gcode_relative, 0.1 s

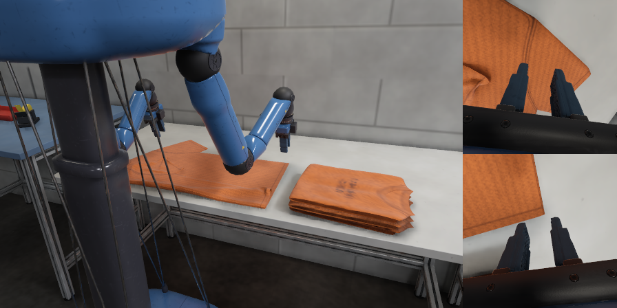R 550 -333 87, 24 0 -97, 97 0 24, 30. L 511 238 106, 29 1 -96, 96 0 29, 32. Base. Camera -680 -615 599, 85 36 -40, 38 -93 -3

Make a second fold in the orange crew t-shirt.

G4 P0
